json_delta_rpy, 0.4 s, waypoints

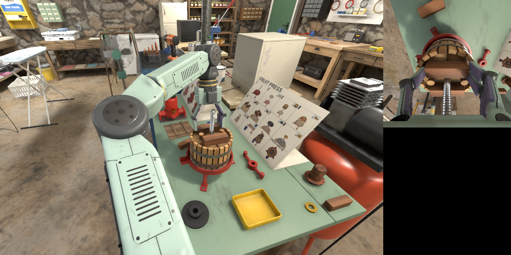R 750 176 200, -16 -12 -98, 62 -78 0, 89. Base. Camera 237 33 564, 75 31 -58, 38 -92 0

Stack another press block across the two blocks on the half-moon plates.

{"arm": {"position": {"x": -0.1, "y": 0.0, "z": -1.0}, "rotation": {"roll": -0.1, "pitch": -0.1, "yaw": 0.0}, "grip": 0.86}}
